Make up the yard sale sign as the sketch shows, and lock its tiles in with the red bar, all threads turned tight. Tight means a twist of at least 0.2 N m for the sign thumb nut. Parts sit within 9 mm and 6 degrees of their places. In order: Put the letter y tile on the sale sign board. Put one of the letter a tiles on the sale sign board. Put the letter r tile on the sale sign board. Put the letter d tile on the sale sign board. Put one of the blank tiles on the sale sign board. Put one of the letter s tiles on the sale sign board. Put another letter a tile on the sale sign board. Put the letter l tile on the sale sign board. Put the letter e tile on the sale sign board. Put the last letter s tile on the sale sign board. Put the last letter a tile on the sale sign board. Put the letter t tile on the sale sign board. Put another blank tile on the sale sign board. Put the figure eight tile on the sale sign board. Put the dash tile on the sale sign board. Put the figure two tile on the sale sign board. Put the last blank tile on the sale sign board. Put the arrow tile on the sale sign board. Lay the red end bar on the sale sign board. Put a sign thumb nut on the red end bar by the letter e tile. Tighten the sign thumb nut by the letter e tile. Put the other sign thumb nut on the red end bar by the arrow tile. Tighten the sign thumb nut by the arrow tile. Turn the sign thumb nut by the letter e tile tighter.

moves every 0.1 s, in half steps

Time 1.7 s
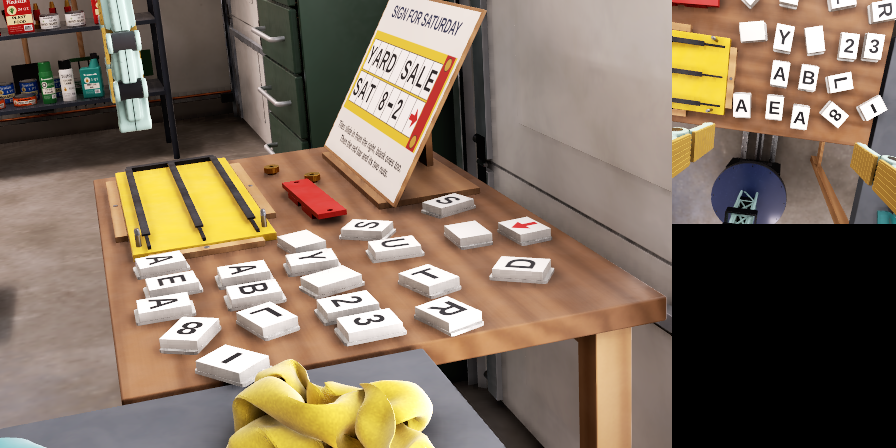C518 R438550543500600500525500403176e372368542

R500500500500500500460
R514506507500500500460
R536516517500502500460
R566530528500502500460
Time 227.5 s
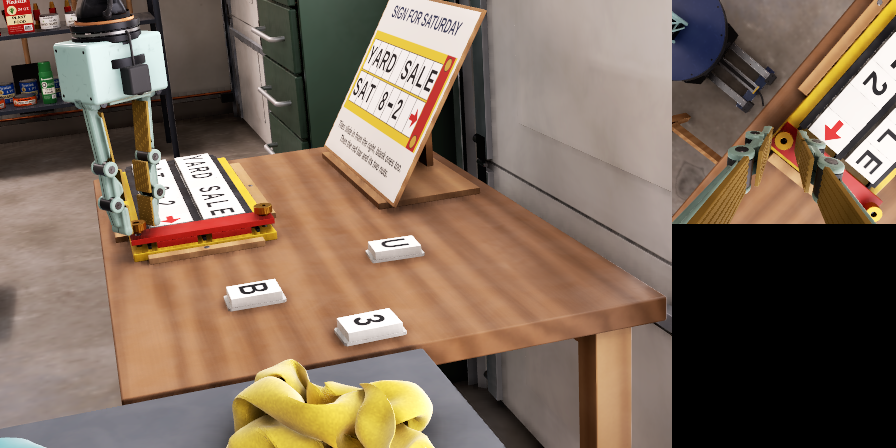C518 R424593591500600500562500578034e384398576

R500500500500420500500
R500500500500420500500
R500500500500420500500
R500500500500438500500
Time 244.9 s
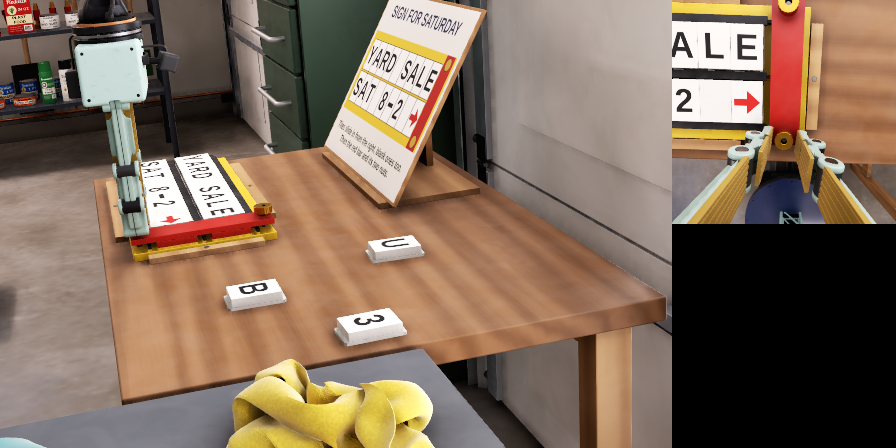C518 R424593590500600500522500402034e384399576

R500500500500420500500
R500500500500420500500
R500500500500420500500
R500500500500420500500
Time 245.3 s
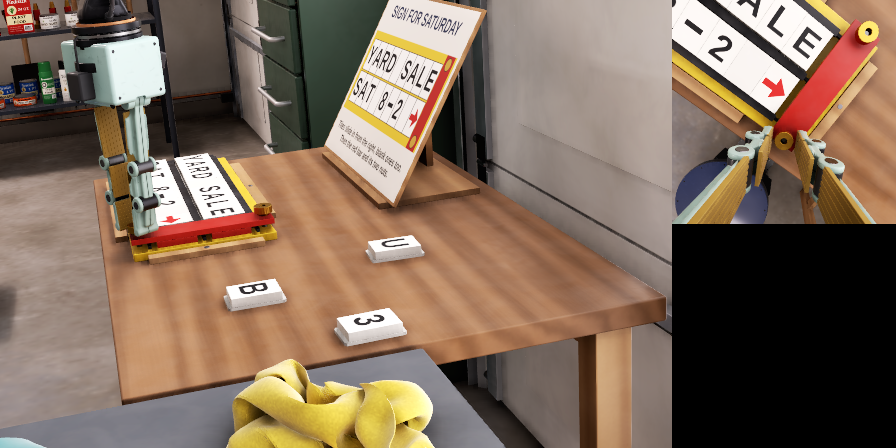C518 R424593590500600500574500433034e384399576

R500500500500420500500
R500500500500420500500
R500500500500420500500
R500500500500418500500
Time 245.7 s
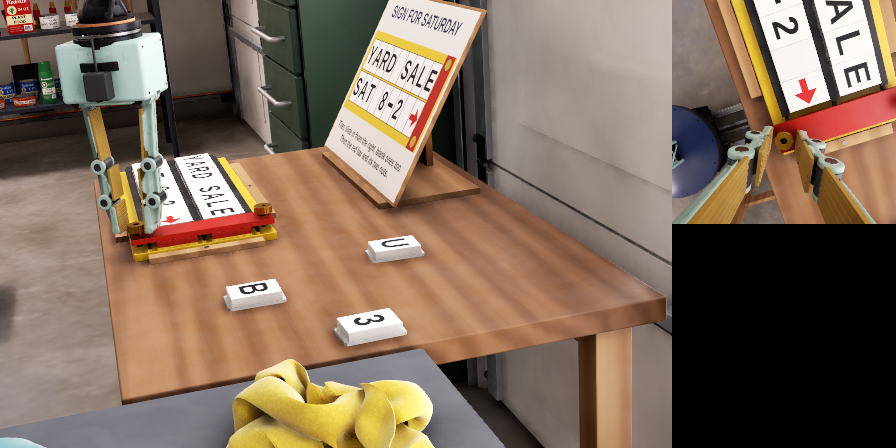C518 R424593590500600500599500488034e384399576

R500500500500418500500
R500500500500420500500
R500500500500420500500
R500500500500420500500
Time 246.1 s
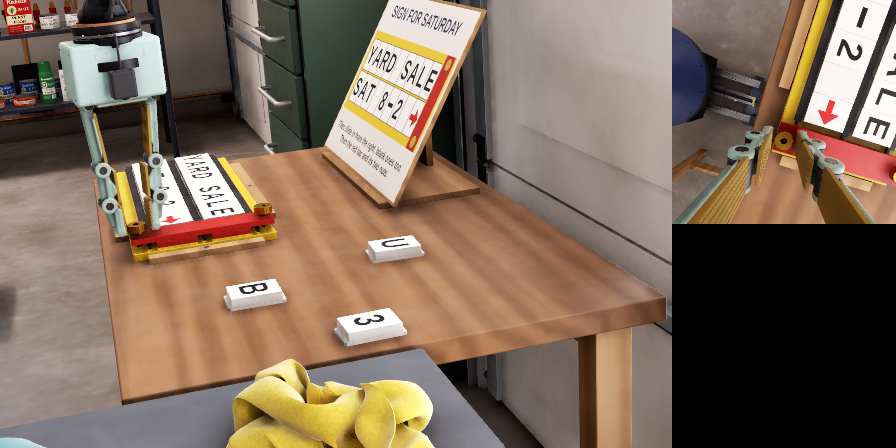C518 R424593590500600500588500548034e384399576

R500500500500420500500
R500500500500420500500
R500500500500420500500
R500500500500420500500
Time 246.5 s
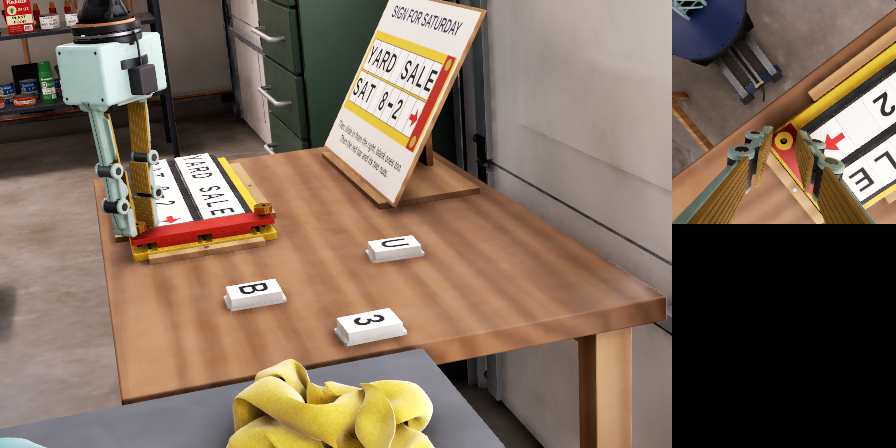C518 R424593590500600500544500590034e384399576

R500500500500420500500
R500500500500434500500
R500500500500466500500
hold
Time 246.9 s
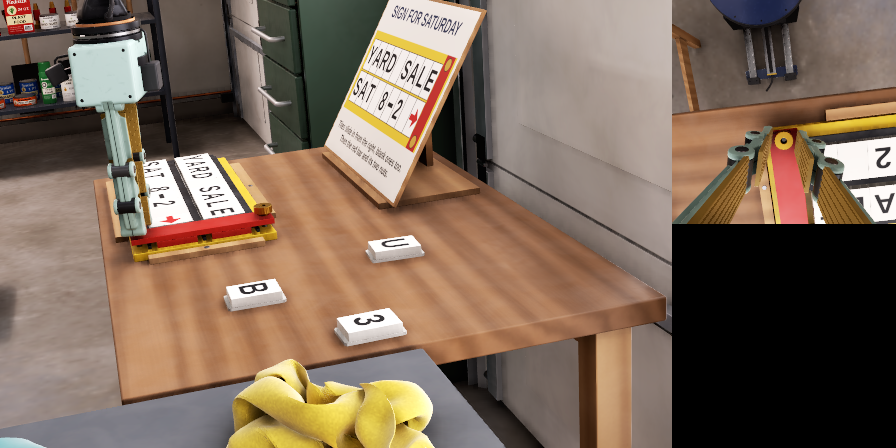C518 R424593591500600500500500600034e384399576

hold
R500500500500502500466
hold
hold
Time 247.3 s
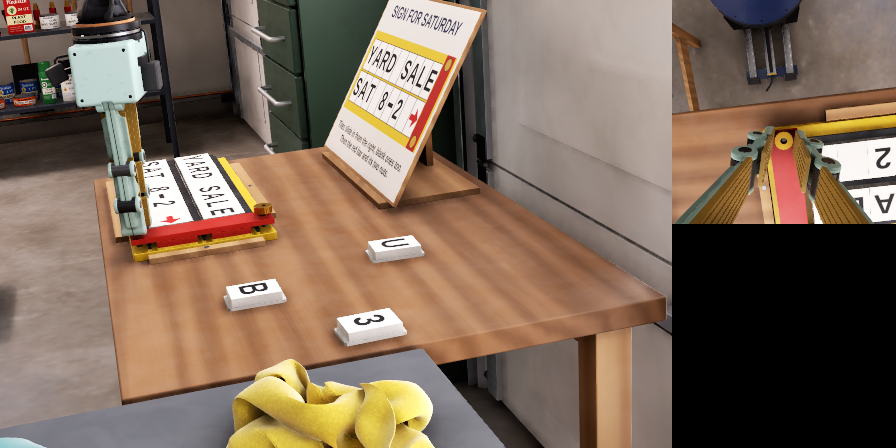C518 R424593590500600500501500600026e384399576

hold
hold
hold
R500500500501504502500
R500500500500530500500
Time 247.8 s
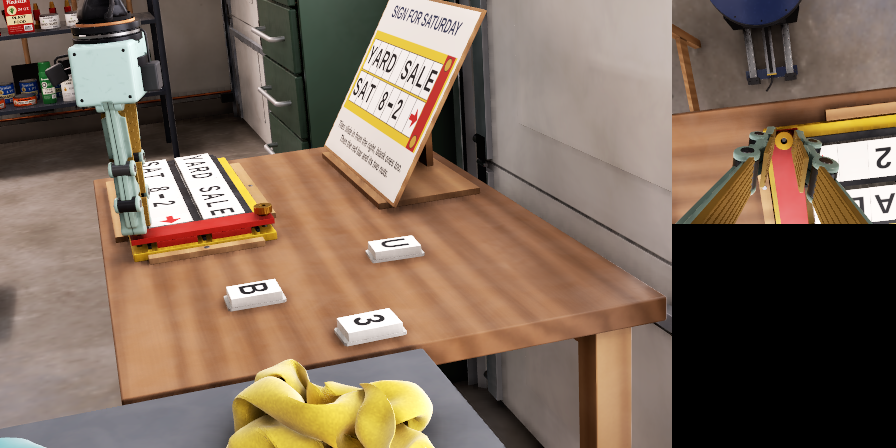C518 R424593590500600500502500600025e384399576

R500500500502562499500
R500500500502578499500
R501500502501580502500
R501500502501582502500
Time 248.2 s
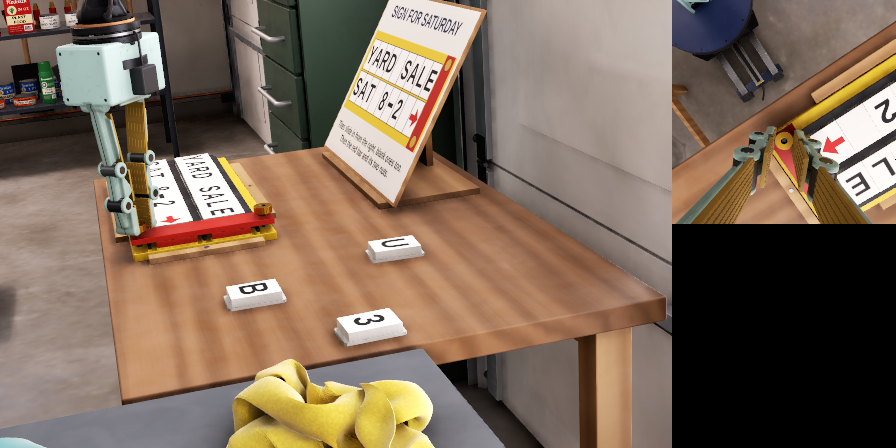C518 R424593590500600501552500585025e385399576

R500500500499582498500
R500500500499580498500
R500500503500580500500
R500500503503580500500
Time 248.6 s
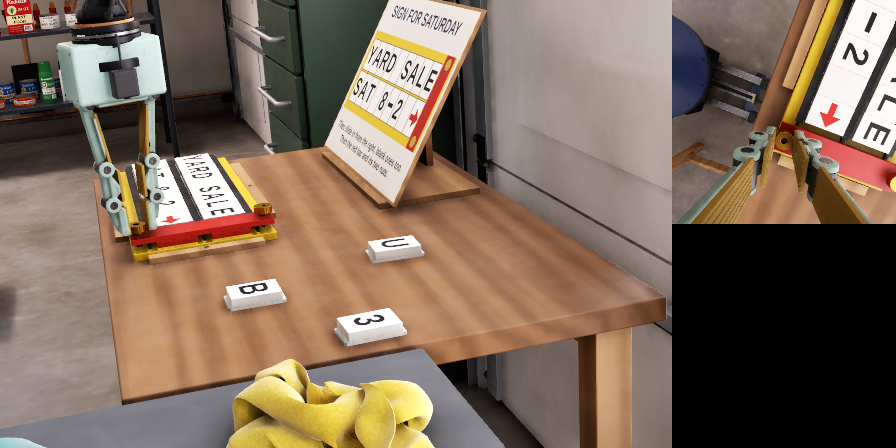C518 R424593590500600499592500540025e384399577

R500500500503582500500
R500500500500582500500
R501500502500582500500
R501500502500580500500
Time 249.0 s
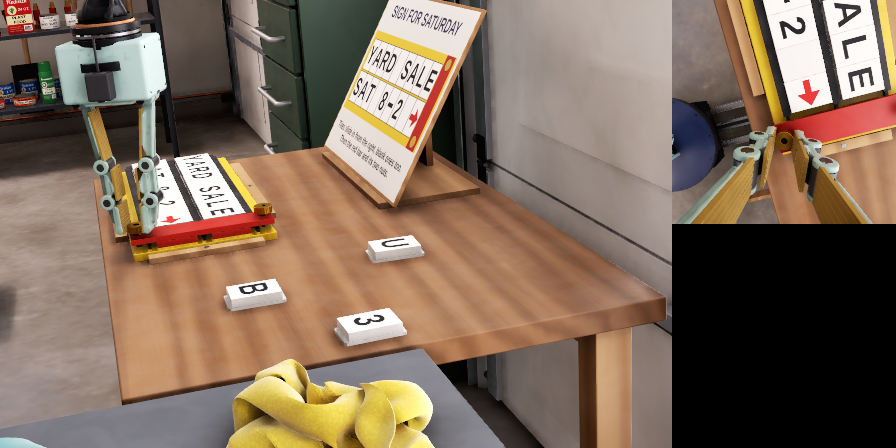C518 R424593590500600499598500478025e384399577

R501500502502580499500
R501500502502580499500
R501500502500580500500
R500500500500580500500
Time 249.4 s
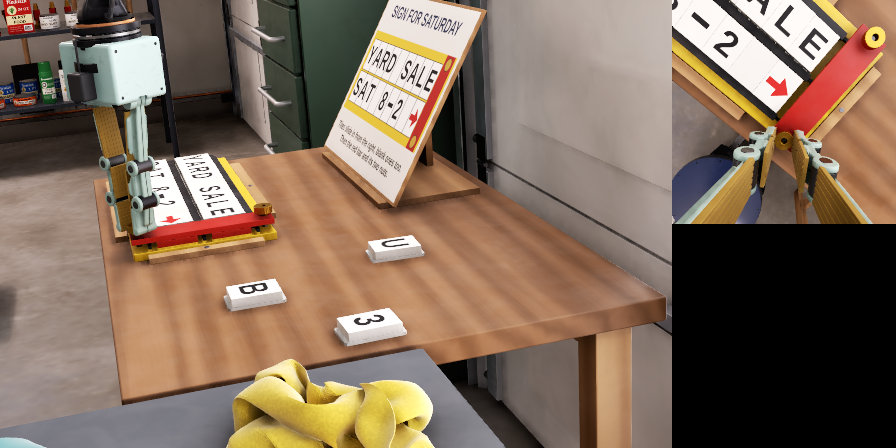C518 R424593590500600500568500426025e384399576

R501500502500580500500
R501500502500580500500
R501500502500582500500
R500500500500582500500
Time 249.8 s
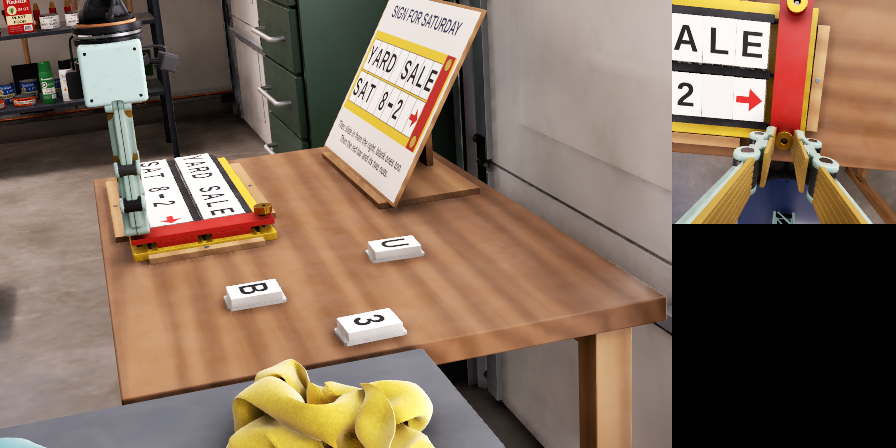C518 R424593590500600499512500401025e385399576

R500500500500580500500
R500500500500580500500
R500500500500580500500
R500500500500580500500
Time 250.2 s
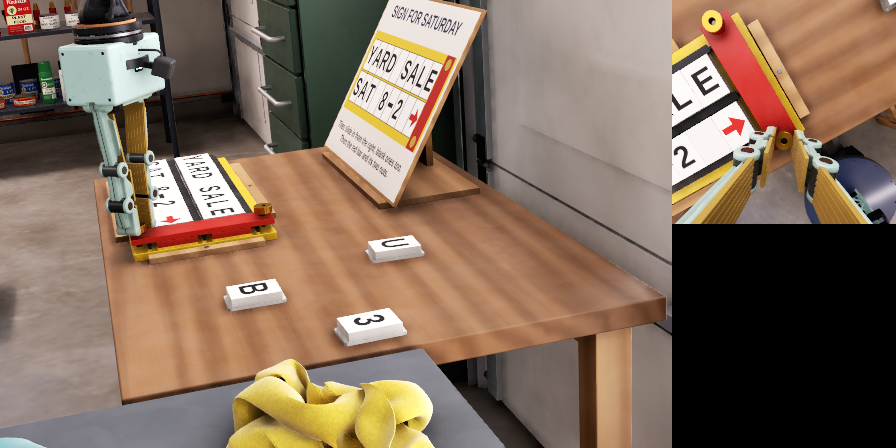C518 R424593590500600500453500412025e385399576

R500500500500580500500
R500500500500582500500
R500500500500582500500
R500500500500580500500
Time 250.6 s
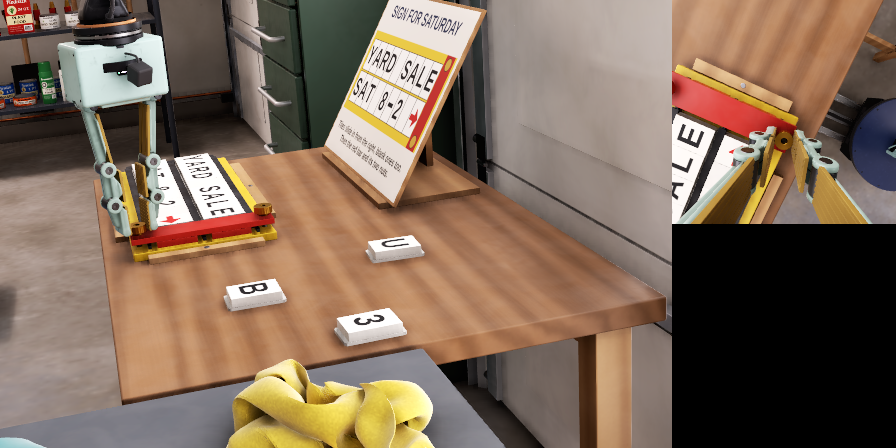C518 R424594590499600500411500455025e385399576

R500500500500580500500
R500500500500580500500
R500500500500582500500
R500500500500582500500
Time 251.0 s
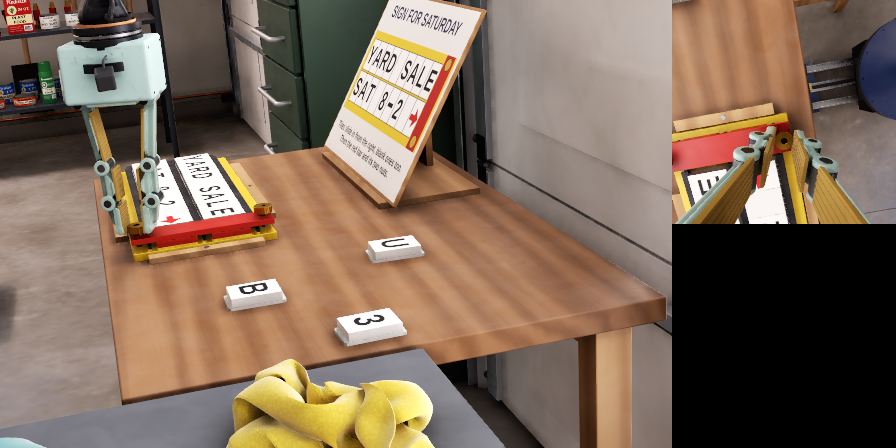C518 R424594590500600500401500515025e385399576

R500500500500580500500
R500500500500580500500
R500500500500580500500
R500500500500580500500
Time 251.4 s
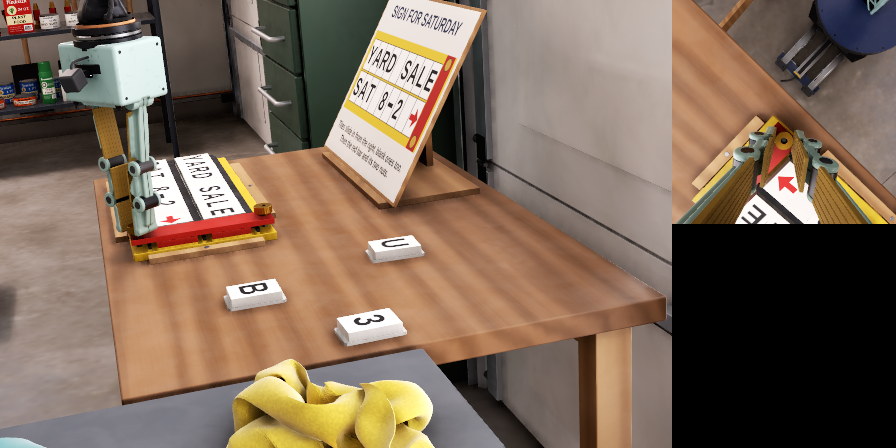C518 R424594590500600500428500569025e385399576

R500500500500562500500
R500500500500530500500
hold
hold
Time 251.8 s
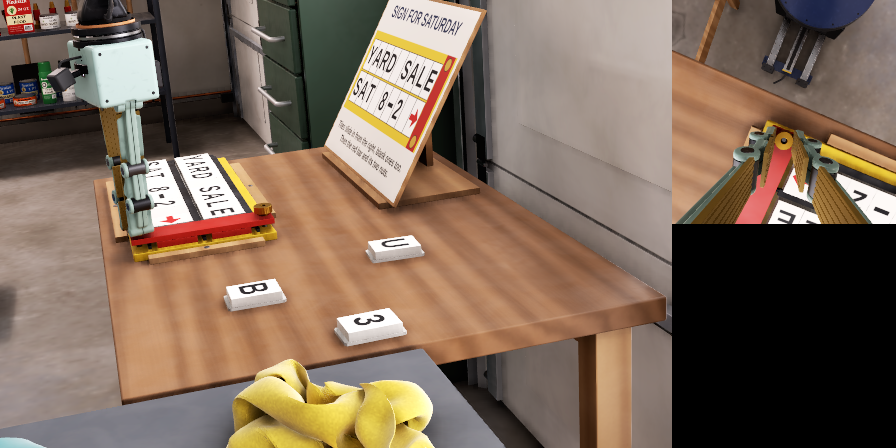C518 R424594590500600500451500587025e385399576

R500500500500500500510
R500500500500500500509
hold
hold
